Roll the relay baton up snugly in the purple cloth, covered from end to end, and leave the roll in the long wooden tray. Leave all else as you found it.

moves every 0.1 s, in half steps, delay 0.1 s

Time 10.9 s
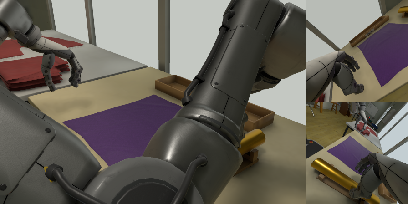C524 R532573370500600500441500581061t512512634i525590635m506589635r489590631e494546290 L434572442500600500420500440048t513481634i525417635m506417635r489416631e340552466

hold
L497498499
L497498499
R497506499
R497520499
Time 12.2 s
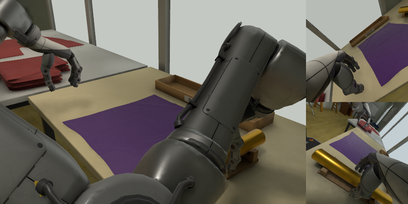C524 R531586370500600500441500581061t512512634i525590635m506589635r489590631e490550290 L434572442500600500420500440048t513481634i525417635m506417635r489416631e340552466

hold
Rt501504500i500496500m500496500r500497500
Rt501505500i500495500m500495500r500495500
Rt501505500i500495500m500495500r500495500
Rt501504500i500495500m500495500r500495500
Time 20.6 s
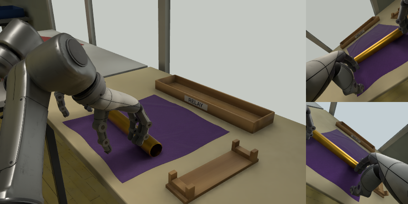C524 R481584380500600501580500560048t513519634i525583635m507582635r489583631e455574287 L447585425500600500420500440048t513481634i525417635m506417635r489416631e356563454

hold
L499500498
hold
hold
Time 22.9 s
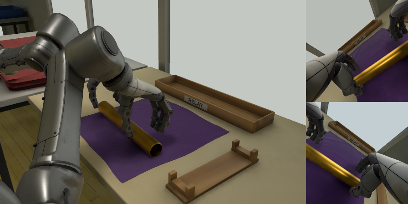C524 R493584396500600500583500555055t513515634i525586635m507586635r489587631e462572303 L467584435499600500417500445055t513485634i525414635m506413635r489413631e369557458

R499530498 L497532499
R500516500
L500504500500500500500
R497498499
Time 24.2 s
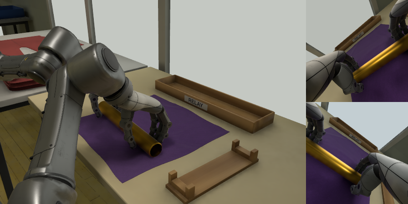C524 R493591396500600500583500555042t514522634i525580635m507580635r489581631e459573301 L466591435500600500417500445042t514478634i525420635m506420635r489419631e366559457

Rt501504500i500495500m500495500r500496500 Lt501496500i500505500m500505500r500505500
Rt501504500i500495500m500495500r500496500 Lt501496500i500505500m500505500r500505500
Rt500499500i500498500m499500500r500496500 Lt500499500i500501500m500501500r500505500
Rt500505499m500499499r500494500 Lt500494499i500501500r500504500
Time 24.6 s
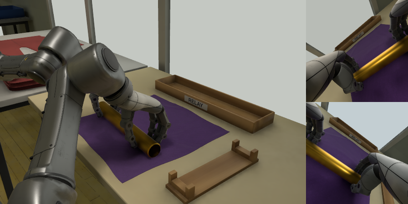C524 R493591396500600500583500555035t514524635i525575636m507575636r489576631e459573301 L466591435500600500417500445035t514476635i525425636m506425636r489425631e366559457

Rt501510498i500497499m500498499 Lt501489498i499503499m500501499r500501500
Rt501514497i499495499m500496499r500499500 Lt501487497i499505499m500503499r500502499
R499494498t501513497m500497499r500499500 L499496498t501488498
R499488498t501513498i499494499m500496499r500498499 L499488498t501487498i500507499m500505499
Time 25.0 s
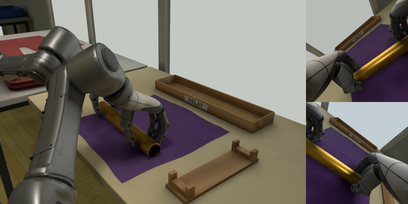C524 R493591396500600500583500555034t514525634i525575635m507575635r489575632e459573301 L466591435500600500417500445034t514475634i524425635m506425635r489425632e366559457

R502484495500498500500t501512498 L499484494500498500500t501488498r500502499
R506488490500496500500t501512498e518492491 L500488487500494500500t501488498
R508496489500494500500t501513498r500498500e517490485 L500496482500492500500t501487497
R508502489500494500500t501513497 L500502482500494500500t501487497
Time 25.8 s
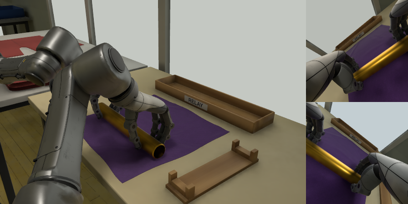C524 R495590393500600500580500560034t514525634i524574636m507575635r489575632e462572297 L467590431500600500419500441033t514475634i525425635m506425636r489425631e369560454

Rt501512498 Lt501488498
Rt501513497r500498499 Lt501488498
Rt501513497 Lt501487497m500504499r500502499
Rt501513497 Lt501487497
Rt501509498i500496499m500497499r500499500 Lt501490498i500504499m500503499
Rt500503500i500499500m500499500 Lt500497500i500501500m500501500r500501500
Rt500499500i500501500m500501500r500501500 Lt500501500i500499500m500499500r500500501
Lr500499500
Ri500501500m500501500r500501500 Lt500501500i500499500m500499500r500499500
Rt500499500i500501500m500501500r500501500 Li500499500m500499500r500498500
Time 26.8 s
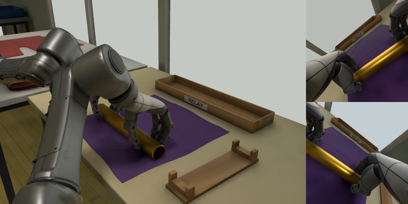C524 R495591393500600500580500560037t514523634i525576636m507576636r489576631e462572297 L467591431500600500419500441037t514477634i525424635m507424636r489425632e368561454

Rt500497500i500503500m500503500r500503500 Lt500503500i500497500m500497500r500496500
Rt499494500i500507500m500507500r500507500 Lt499505500i500493500m500493500r500492500
Ri500507500m500507500r500507500
Rt500497500
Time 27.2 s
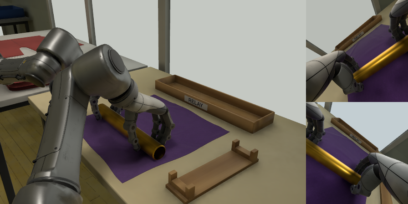C524 R495591393500600500580500560043t514520634i525579636m507579636r488579631e462572297 L467591431500600500419500441043t514479634i525420635m507420636r489420632e369561454

hold
hold
Rt500501500
R499488498 L497486499
R499474498 L497472499
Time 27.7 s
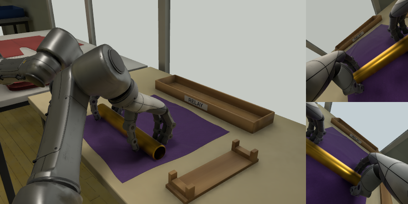C524 R495590393500600500580500560050t513518634i525584636m507584636r488584631e462572297 L467591431500600500419500441049t513482634i525417635m507417636r489416632e369561454

R497456499 L500458500e515486512
R496448497 L496448497e518484513
R483452484 L477452489e505492509
R466464468 L454462481e486502503
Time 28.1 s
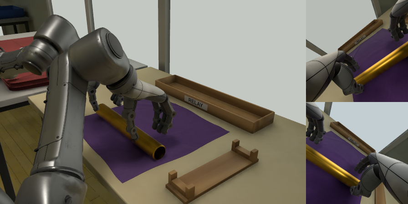C524 R495582393500600500580500560050t513518634i525584636m507584636r488584631e464571299 L466582431500600500419500441049t513482634i525417635m507417636r489416632e371558455

R448480450 L434480471e468512498
R439494441 L422496466e454518494
R447520448 L433520469e450520490
R463540463 L452538477e453516488
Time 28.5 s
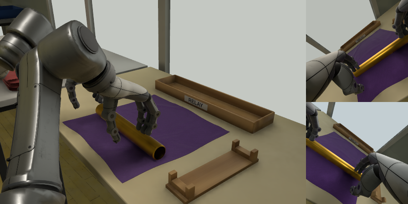C524 R484579383501600501580499560050t513518634i525584636m507584636r488584631e460573293 L453579425501600500419500441049t513482634i525417635m507417636r489416632e364561455

R481544480 L474544489e466512490
R494534492 L489536496e479506495
R499518498 L497520499500500500500e493502499
hold
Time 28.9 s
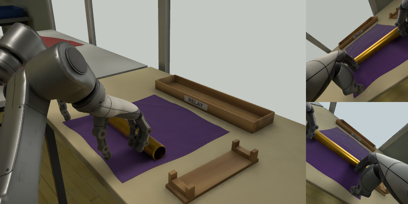C524 R481587379500600500580500560050t513518634i525584636m507584636r488584631e454574286 L448587423500600500419500441049t513482634i525417635m507417636r489416632e357563453

hold
R497498499
hold
hold
L499498498
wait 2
R499506498t500501500i500499500m500499500r500498500 L500506500t500497499m500501499r500502500
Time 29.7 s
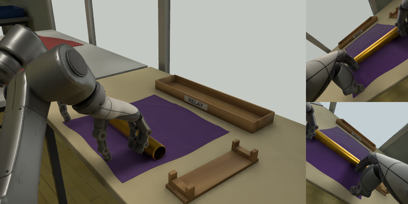C524 R481587379500600500580500560050t513518634i525584636m507584636r488584631e454574285 L448587423500600500419500441049t513482634i525417635m507417636r489416632e357563453

R499514498t500506499i500496499m500498499 L500514500i500502500m500502499
R497522499t500502500i500498500m500498500r500499500 L499522498t500498500
R497526499t500504500i500498500m500498500r500499500 L499524498m500501500
R497522499t500499500 L499520498
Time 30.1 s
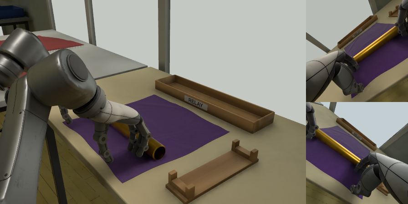C524 R481590379500600500580500560044t514522634i525581635m507582635r488582631e453575284 L448590423500600500419500441045t514479634i525418635m507418635r489418632e356564453

R499514498t500499500 L498514501
hold
hold
Ri500501500 L499500498
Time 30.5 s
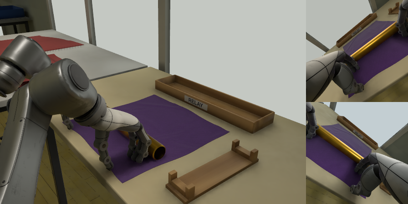C524 R481593380500600500580500560044t514521634i525580635m507581635r489582631e452575283 L448593423500600500419500441045t514480634i525419635m507419635r489418632e354564452

hold
R499500498
R499502498 L499502498
R500504500m499500500 L499504498
L499506498
Li500501500
Ri501501500
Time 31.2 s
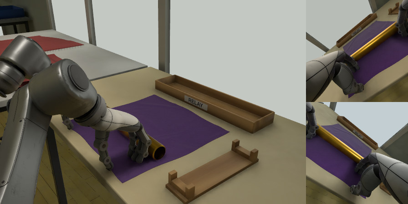C524 R481593380500600500580500560044t514521634i525581635m506581635r489582631e452575283 L448593423500600500419500441045t514480634i525419635m507419635r489418632e354564452

R499504498
Rt500502500i500499500m500499500r500498500 Lt500498499m500501500r500502500
Rt501505500i500496500m500496500r500495500 L497504499t501495500i500504500m500504500r500505500
R499502498r500495500 L497502499m500504500r500505500
Ri500496500m500496500r500495500 Li500504500m500504500r500506500
Rt501505500i500496500m500496500r500495500 L499502498t501496500i500504500m500504500r500506500
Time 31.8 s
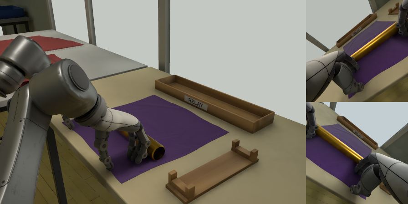C524 R481593379500600500580500560040t514522634i525578635m506578635r489577631e452575283 L448593423500600500419500441039t514477634i525421635m506422635r489422632e354565452

Ri500496500m500496500r500495500 Lt501495500i500504500m500504500r500506500
Rt501505500i500496500m500496500r500495500 Lt501495500i500504500m500504500r500506500
Rt501505500i500495500m500496500r500495500 Lt501495500i500504500m500504500r500506500
Rt501506500m500496500r500495500 Lt501494500i500504500m500504500r500506500
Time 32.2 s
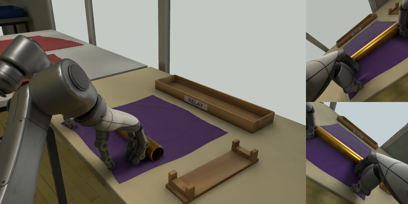C524 R481593379500600500580500560033t514525634i525574635m506573635r489571631e452575283 L448593423500600500419500441032t514474634i525426635m506427635r489429632e354565452

Rt501506500i500495500m501496500r500495500 Lt501494500i500504500m500504500r500506500
Rt501507500i500495500m501496500r500495500 Lt501493499i500505500m500504500r500506500
Rt501507499i500495500m500495500r500495500 Lt501493499i500505500m500504500r500506500
Rt501508499i500495500m500495500r500495500 Lt501493499i500505500m500504500r500506500
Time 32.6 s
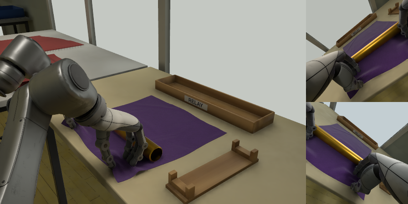C524 R481593379500600500580500560024t515528635i525568635m507568635r489565631e452575283 L448593423500600500419500441023t515470635i525430635m506432635r489437632e354565452

Rt501508499i500495500m500495500r500495500 Lt501496500i500505500m500504500r500506500
Ri500495500m500495500r500495500 Lt500497500i500505500m500504500r500506499
R497502499t501504500i500495500m500495500r500495500 Lt500497500i500505500m500504500r500506499
Rt501504500i500495500m500495500r500495500 Lt501496500i500505500m500505500
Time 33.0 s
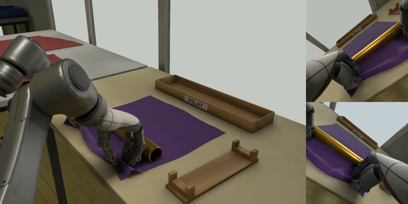C524 R481593380500600500580500560010t516536634i525562635m507562635r489559631e452575283 L449593423500600500419500441011t516464634i525436635m506437635r489445632e354565452

Rt501504500i500495500m500495500r500495500 Li500505500m500505500
Rt501504500i500495500m500495500r500496500 Lt501496500i500505500m500505500
R497498499t501504500i500495499m500495500 L497498499t501496500i500505500m500505500
R497496499499500503500t501505500i500495499m500495500 L497496499i500505499m500505500
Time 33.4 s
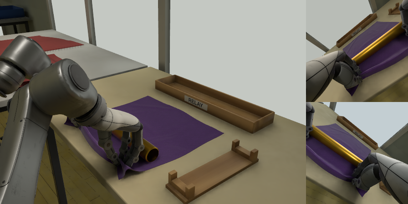C524 R481593380500600500580500560000t517540634i525556636m507556635r489553632e452575283 L449593423500600500419500441000t517459634i525443636m506443635r489449631e354565452

R499492498t501506500 L499492498499500503500t501496500i500506499m500505500
R500490500499500503500t501505500 L499490498497500504500t501495500
R500488500497500504500t502518493i497491496m499493496 L500488500497500504500t501496500
R497488499t504533485i494482492m498488493 L498486501497500504500t502483494i497509497m499506497
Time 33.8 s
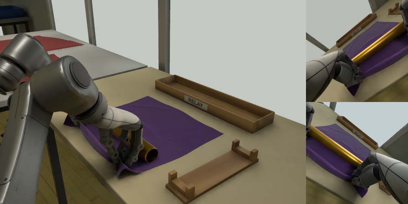C524 R481592380499600500580501560000t517540636i526554636m507554637r489552632e452575284 L448592423499600499419498441000t517459635i526446636m507447636r489449631e355564452

R497486499497500504500t506544476i492476488m498485491 L500486500t504468485i494518492m499511494
R498486501t506543477 L499486498499500503500t506457476i492524487m499515491
R500488500498500501500t506542478 L499488498t506457477m499514492
R500490500498500501500t506541477 L498490501498500501500t506458477
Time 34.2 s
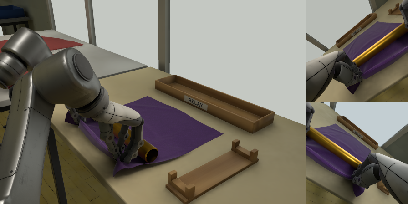C524 R481590380496600498580504560000t517543635i526553635m506551635r489551631e454575286 L448590423497600498420496441000t517458635i526446636m507447636r489449631e357564452

Rt506541477 L498494501t506458477
Rt506541477 Lt506459477
Rt506541477 Lt506459477
Rt506541477 Lt506459477
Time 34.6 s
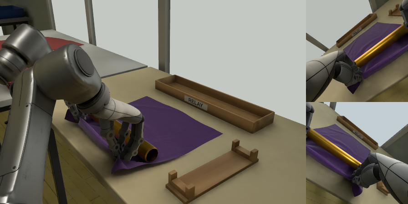C524 R481588380496600497580505560000t517544635i526553635m507551635r489551631e454575287 L448588423496600497420495441000t517457635i526445636m505448636r489449631e357564453

Rt506541477 Lt506459477
Rt506541477 Lt506459477
Rt506541477 Lt506459477
R495498496499500503500t506541477 L495498496499500503500t506459477
R489498492496500506500t506541477 L491498491496500506500t506459477
R487500491493500508500t506541477 L488498490494500510500t506459477e508496503
R486500489491500509500t506541477 L486500489492500511500t506459477
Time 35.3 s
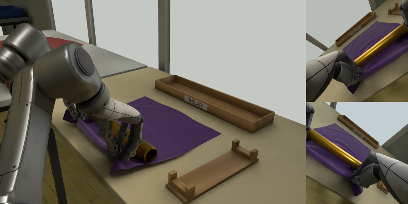C524 R480588379493600495580508559000t517544635i526553635m507551635r489551631e454575287 L447588422493600495420492441000t517457635i526445636m505448636r489449631e358564452

R486498489492500511500t506541477 L484498490492500511500t506459477
R486498489492500511500t506541477 L486498489492500511500t506459477
R486498489492500511500t506541477e507498510 L486498489492500511500t506459477
R486498489492500511500t506541477e507498510 L485500488492500511500t506459477
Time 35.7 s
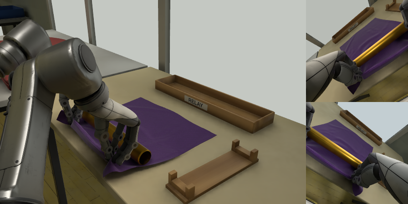C524 R477589376486598490579518559000t517544635i526553635m507552635r489551631e454575289 L444588420486598489421482442000t517457635i526445636m505448636r489449631e359564452

R486496489492500511500t506541477 L485498488492500511500t506459477
R487494491492500511500t506541478 L486494489494500510500t506459477
R496484497495500507500t506541478 L496482497495500507500t506459477
R511472508t506541478 L510470506t506459477
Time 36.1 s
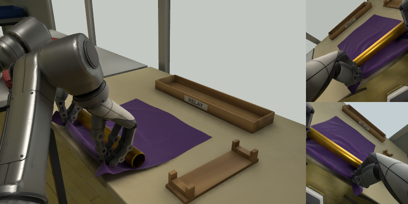C524 R474588374478596485577527558000t517544635i526553635m507552635r489551631e455575291 L441588418479596484422473443000t517457635i526445636m505448636r489449631e360564451

R523468515t506541478 L522468516t506459477
R529476521t506541478 L529476521t506459477
R531484522t506540478 L530484523t506459477
R530490523498500501500t506540478 L529490521t506459477
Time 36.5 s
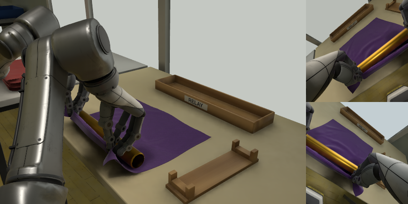C524 R479583378478596484577527558000t517544635i526553635m507552636r489551631e459573297 L446582422478596483423472443000t517457635i526445636m505448636r489449631e365562452

R529496521t506540478 L529496521500500500500t506459477
R526498520498500501500t506540478 L528498519499500503500t506459477
R526498520499500503500t506540478 L526498520499500503500t506459477e522486513
R525500519497500504500t506540478 L526500520497500504500t506459477e520486512
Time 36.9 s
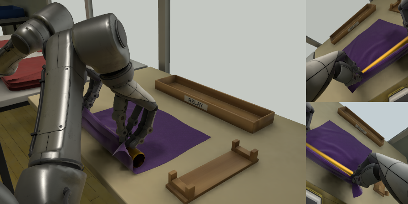C524 R485582383477596482577529557000t517544635i526553635m507552636r489551631e463571302 L452582426476596483423471443000t517457635i526445636m505448636r489449631e370560454

R527500518497500504500t506540478 L526500520t506459477e520486508
R525500519497500504500t506540478 L525500519497500504500t506459477e521488505
R525500519t506540478 L522500518497500504500t506459477e519488506
R522500516499500503500t506540478 L522500516496500502500t506459477
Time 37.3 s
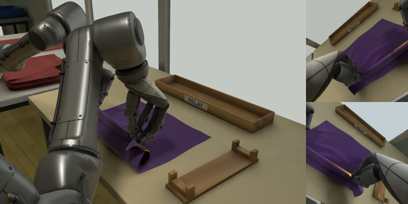C524 R491582387473594480576533557000t517544635i526553635m507552636r489551631e467569307 L458582430473594481424467444000t517457635i526445636m505448636r489449631e374557456

R514500511t506540478 L514500511t506459477
Rt506540478 Lt506459477
Rt506540478 Lt506459477
Rt506540478 Lt506459477
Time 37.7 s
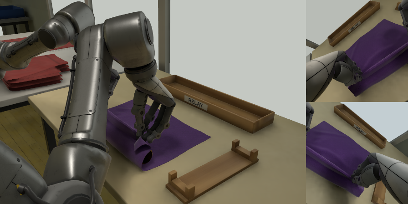C524 R493583389472594480575534556000t517544635i526553635m507552636r489551631e469568309 L460583432473594480424466444000t517457635i526445636m505448636r489449631e376556456

Rt506540478 Lt506459477
Rt506540478 Lt506459477
Rt506540478 Lt506459477
Rt506540478 Lt506459477
Rt505540478 Lt506459477
Rt505540478 Lt506459477
Rt506540478 Lt506459477
Rt506540478 Lt506459477
